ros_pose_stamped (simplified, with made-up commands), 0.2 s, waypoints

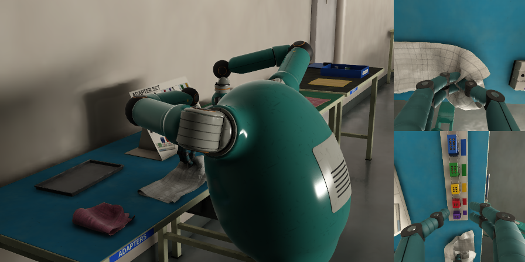R 366 -423 935, 0 0 -100, -100 -1 0, 36, tips 0 -27 145, 12 26 147, -12 26 147. L 378 -193 867, 0 4 -100, -5 -100 -4, 0, tips 0 5 142, 12 -6 144, -12 -7 144. Base. Camera -561 1276 1481, 50 -82 -28, -85 -52 -2
right_pose: {position: {x: 0.3657, y: -0.4229, z: 0.9351}, orientation: {x: -0.712, y: 0.702, z: 0.002, w: 0.001}}
right_gripper: {position: 0.0355}
right_thumb: {thumb_x: 0.0000, thumb_y: -0.0267, thumb_z: 0.1453}
right_index: {index_x: 0.0115, index_y: 0.0260, index_z: 0.1470}
right_middle: {middle_x: -0.0115, middle_y: 0.0258, middle_z: 0.1470}
left_pose: {position: {x: 0.3781, y: -0.1927, z: 0.8672}, orientation: {x: -1.000, y: 0.023, z: 0.002, w: 0.019}}
left_gripper: {position: 0.0000}
left_thumb: {thumb_x: 0.0000, thumb_y: 0.0051, thumb_z: 0.1419}
left_index: {index_x: 0.0115, index_y: -0.0056, index_z: 0.1440}
left_middle: {middle_x: -0.0115, middle_y: -0.0067, middle_z: 0.1443}
base: {forward: 0.0000, left: 0.0000, turn_left: 0.000}

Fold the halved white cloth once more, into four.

right_pose: {position: {x: 0.3655, y: -0.4226, z: 0.9347}, orientation: {x: -0.712, y: 0.702, z: 0.002, w: 0.001}}
right_gripper: {position: 0.0359}
right_thumb: {thumb_x: 0.0000, thumb_y: -0.0270, thumb_z: 0.1455}
right_index: {index_x: 0.0115, index_y: 0.0268, index_z: 0.1465}
right_middle: {middle_x: -0.0115, middle_y: 0.0257, middle_z: 0.1470}
left_pose: {position: {x: 0.3773, y: -0.1991, z: 0.8572}, orientation: {x: -1.000, y: 0.023, z: 0.002, w: 0.019}}
left_gripper: {position: 0.0003}
left_thumb: {thumb_x: 0.0000, thumb_y: -0.0108, thumb_z: 0.1329}
left_index: {index_x: 0.0115, index_y: 0.0057, index_z: 0.1384}
left_middle: {middle_x: -0.0115, middle_y: 0.0058, middle_z: 0.1387}
base: {forward: 0.0000, left: 0.0001, turn_left: 0.000}
